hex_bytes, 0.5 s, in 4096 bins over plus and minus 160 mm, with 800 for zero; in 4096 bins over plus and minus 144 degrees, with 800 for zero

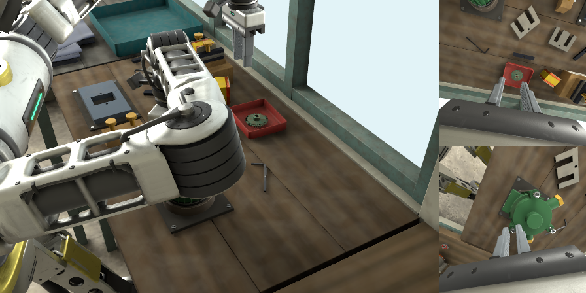R -89 520 661, 0 100 0, 35 0 94, 15. L 38 462 938, 0 100 0, -43 0 90, 34. Base. Camera 679, -2 60 80, 100 3 0

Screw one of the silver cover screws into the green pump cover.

8008027FC7FE800683FAA800800800800800800B1D800800800
